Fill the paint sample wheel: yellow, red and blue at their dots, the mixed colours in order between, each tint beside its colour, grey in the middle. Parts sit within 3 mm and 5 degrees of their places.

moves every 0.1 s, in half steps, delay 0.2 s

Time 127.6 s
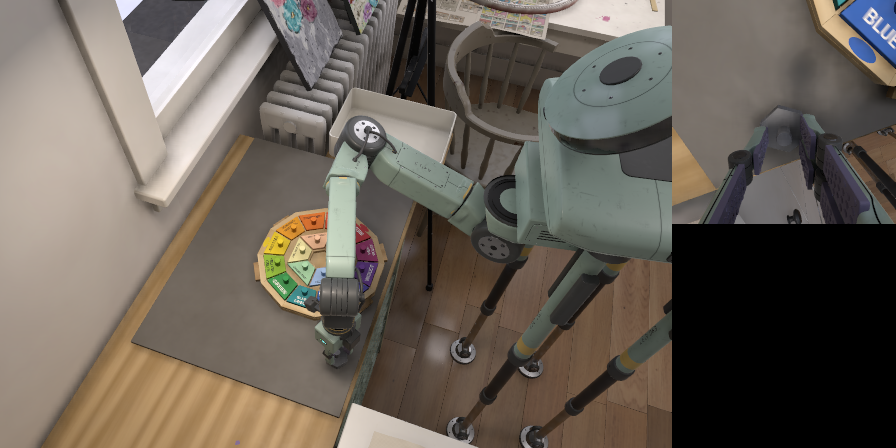C555 R505779366500600499569500573027e518712456

hold
hold
R500498500
R500486500
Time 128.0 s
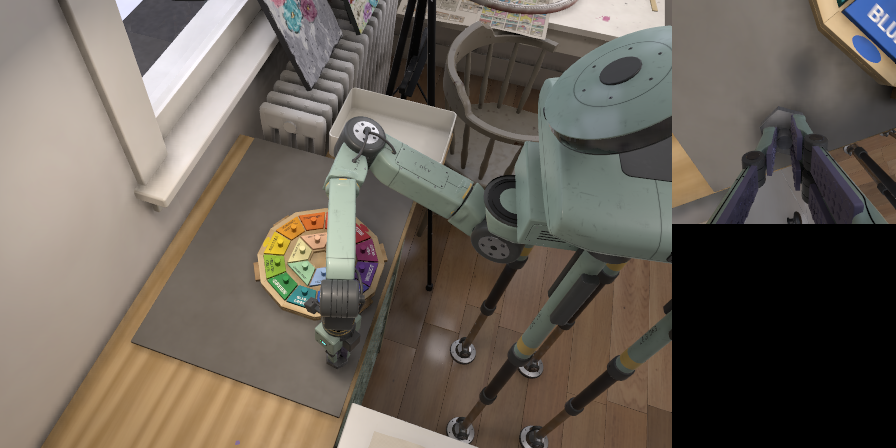C555 R505780366500600499569501573013e517712456

R499472502
R497456510500502500500
R496446523500504500500e515484518
R492454549501508498500
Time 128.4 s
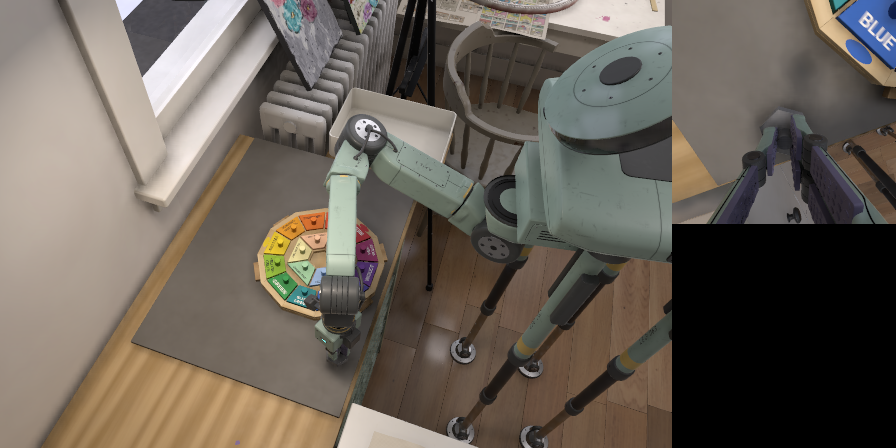C555 R505776367500600499569501573012e518711456

R489466575501512498500
R485480596500516500500
R483490608500520500500
R481498614501520498500
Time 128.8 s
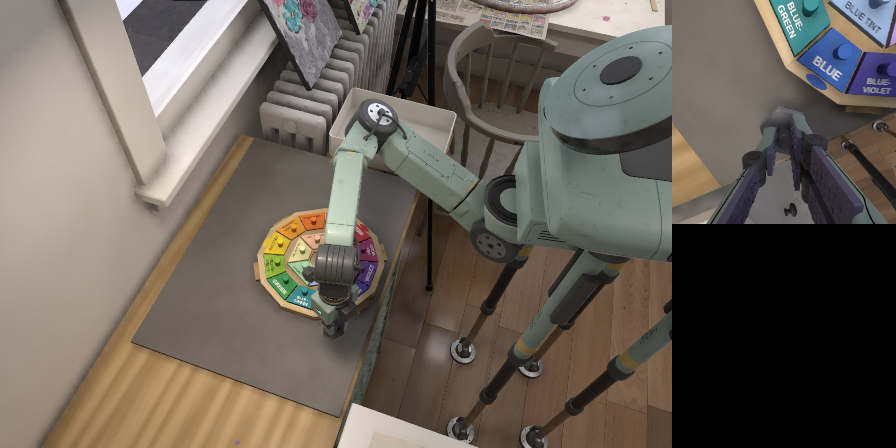C555 R503766379500600499574501567012e524708465

R480500616501520498500e569520580
R482502613497520498500
R482502610495520497500
R482502601494518499500
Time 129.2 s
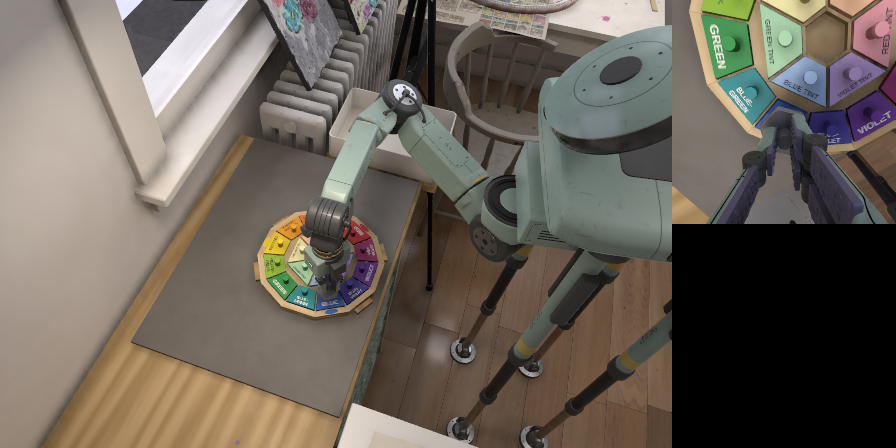C555 R500766404500600498583501555012e539710483

R486506587494514499500
R491518562494510499500
R495530536495506497500
R496530519497504498500
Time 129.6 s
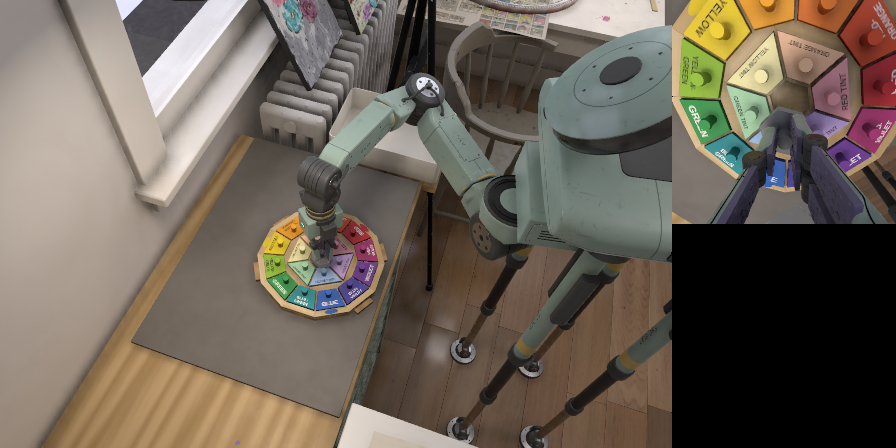C555 R497768425501600492590502544012e556717497

R498522508
R499512502
hold
hold
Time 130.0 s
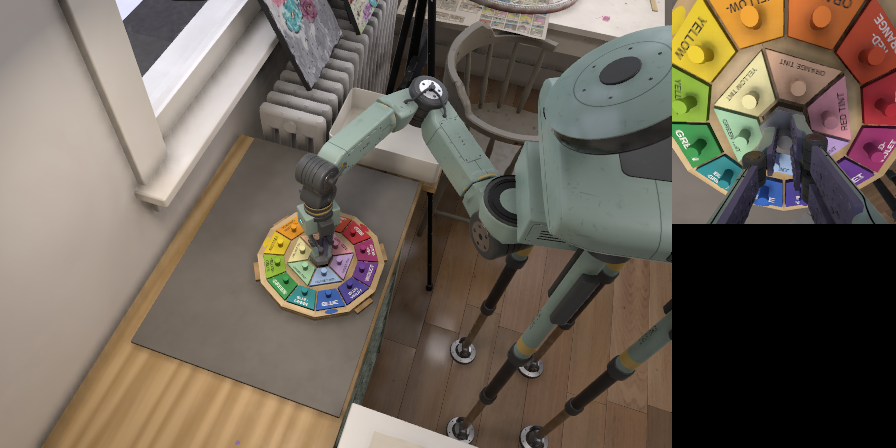C555 R496773428502599490590502543012e558720499

hold
R500506500
R499512502
R500510504
R500506504
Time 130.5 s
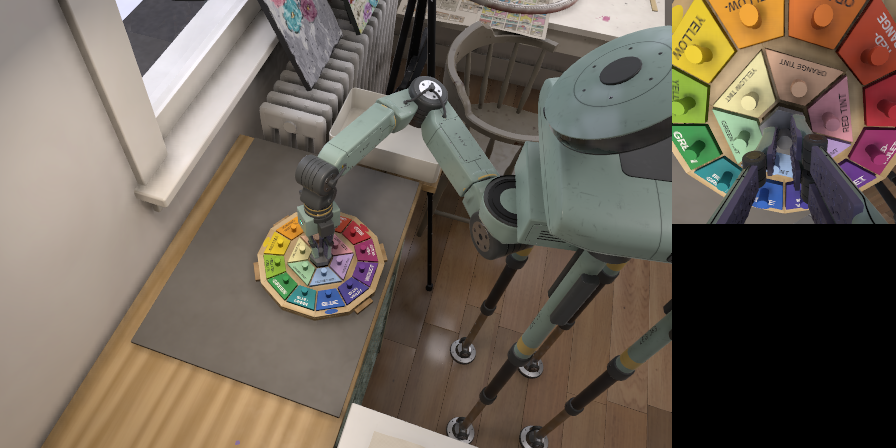C555 R496774428502599490590502543012e558720499

R500510500510500503500
R500516496520500505500e479482485
R500512496517500503500
hold
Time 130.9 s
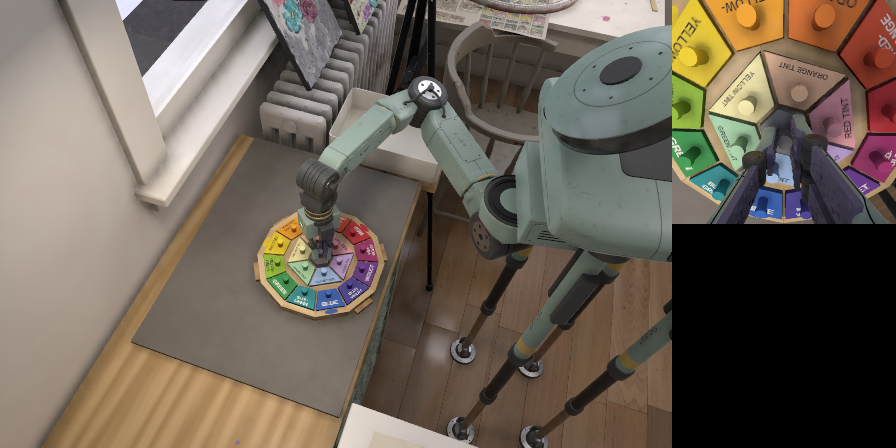C555 R496776428501600494590502543012e557720498

hold
R500500500500500500525
hold
R500498500
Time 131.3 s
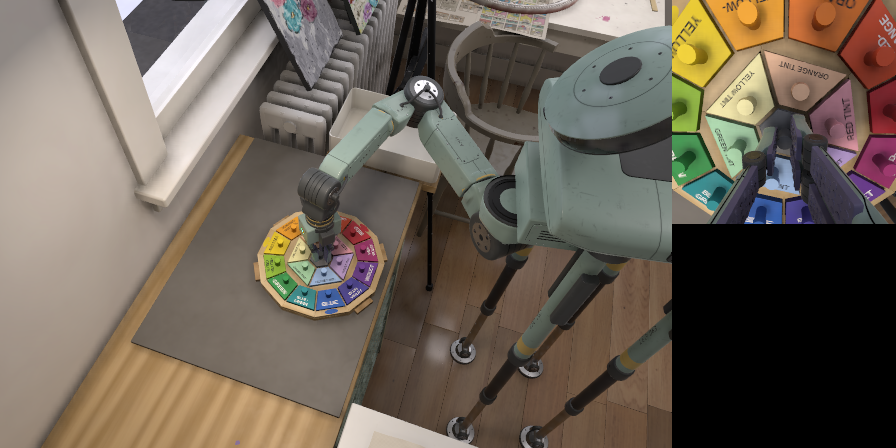C555 R496777428500600500590500543012e555719497

R500496500
R500486500
R500474500
R500450500
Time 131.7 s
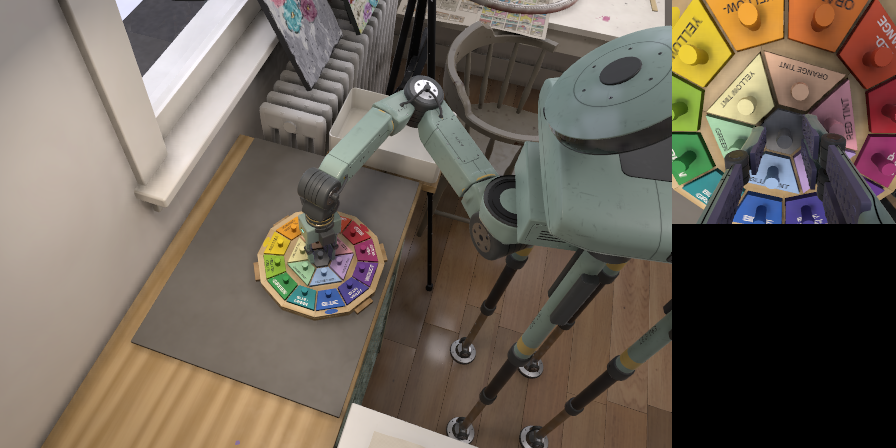C555 R496776428500600500590500543038e555718497

R500426500
R500410500
R500404500
R501416498
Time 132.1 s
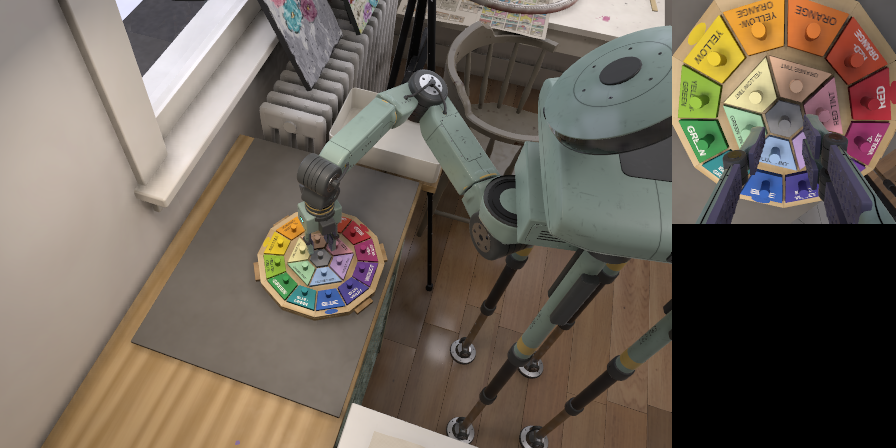C555 R496764428500600500590500543037e555713496

R501434498e499476490
R500464500
hold
hold
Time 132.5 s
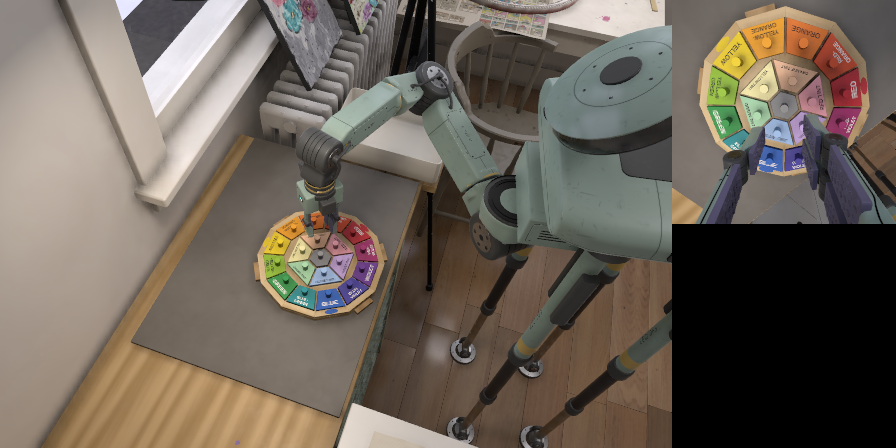C555 R496747428500600500590500543037e556705493

hold
R500500500
hold
hold
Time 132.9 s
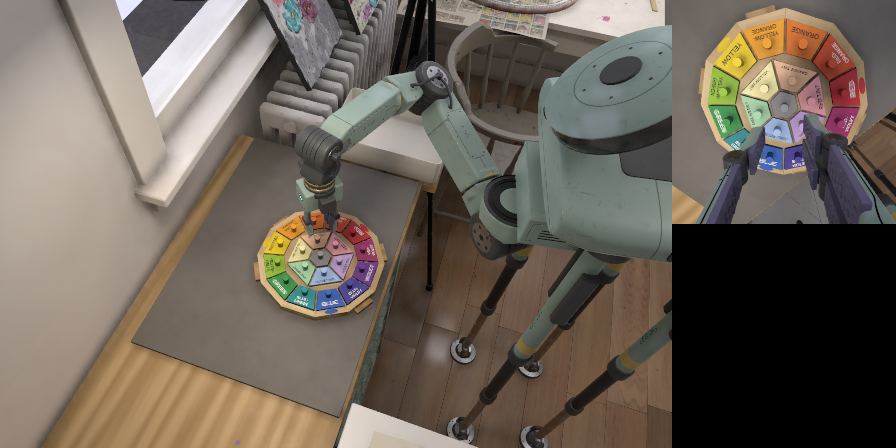C555 R496746428500600500590500543037e556705493

hold
hold
hold
hold
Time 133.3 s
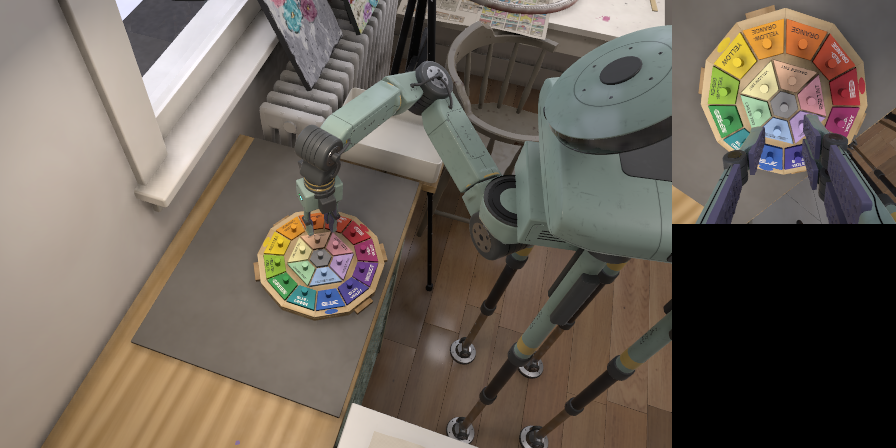C555 R496746428500600500590500543037e556705493

hold
hold
hold
hold
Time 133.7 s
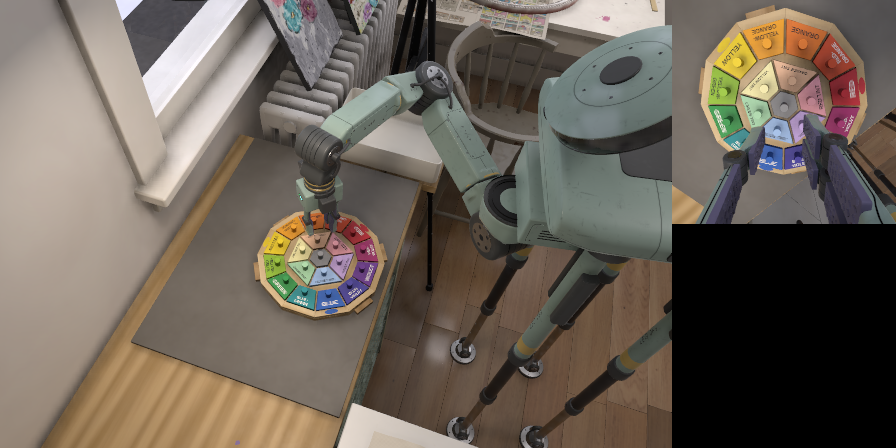C555 R496746428500600500590500543037e556705493

done
